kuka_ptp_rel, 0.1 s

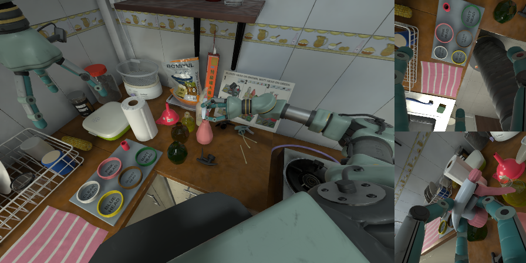R joints 38 70 -52 103 -42 30 -95, 540 -261 250, 57 79 -24, -2 -28 -96, 38, tips 0 -18 149, 25 20 153, -24 18 152. L joints 121 28 -99 86 -105 121 -74, 506 147 442, 0 0 -100, 0 -100 0, 142, tips 0 82 147, 71 -41 147, -71 -41 147. Torso joints 498. Base. Head -23 49. Camera 98 -33 671, 60 -26 -75, -39 -92 0

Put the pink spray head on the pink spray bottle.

R: PTP_REL {A1 2.13, A2 -1.12, A3 -2.30, A4 -2.52, A5 -0.64, A6 1.59, A7 0.41}
R: GRIP(22.8)
